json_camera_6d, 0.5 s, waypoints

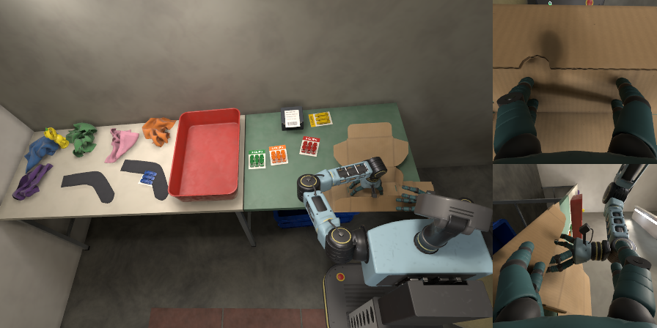R 667 147 1299, -93 -13 34, -23 -53 -82, 112, tips 19 -66 131, 19 66 131, -19 66 131, -19 -57 134. L 569 124 1442, 15 50 85, -99 4 14, 112, tips 19 66 131, 19 -67 131, -19 -66 130, -19 67 131. Base. Camera 1390, -15 -50 -85
{"right": {"position": [0.667, 0.147, 1.299], "rotation": [-0.283, 0.841, -0.462, -0.227, -0.527, -0.819], "gripper": 0.112, "thumb": [0.019, -0.066, 0.131], "index": [0.019, 0.066, 0.131], "middle": [-0.019, 0.066, 0.131], "ring": [-0.019, -0.057, 0.134]}, "left": {"position": [0.569, 0.124, 1.442], "rotation": [-0.035, 0.865, -0.500, -0.989, 0.043, 0.145], "gripper": 0.112, "thumb": [0.019, 0.066, 0.131], "index": [0.019, -0.067, 0.131], "middle": [-0.019, -0.066, 0.130], "ring": [-0.019, 0.067, 0.131]}, "base": [0.000, 0.000, 0.000]}

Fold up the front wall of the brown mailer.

{"right": {"position": [0.667, 0.153, 1.292], "rotation": [-0.278, 0.846, -0.454, -0.231, -0.518, -0.823], "gripper": 0.112, "thumb": [0.019, -0.065, 0.131], "index": [0.019, 0.066, 0.131], "middle": [-0.019, 0.066, 0.131], "ring": [-0.019, -0.066, 0.131]}, "left": {"position": [0.570, 0.129, 1.450], "rotation": [-0.037, 0.863, -0.504, -0.988, 0.042, 0.146], "gripper": 0.102, "thumb": [0.018, 0.064, 0.132], "index": [0.019, -0.063, 0.132], "middle": [-0.019, -0.063, 0.132], "ring": [-0.019, 0.059, 0.133]}, "base": [0.000, 0.000, 0.000]}
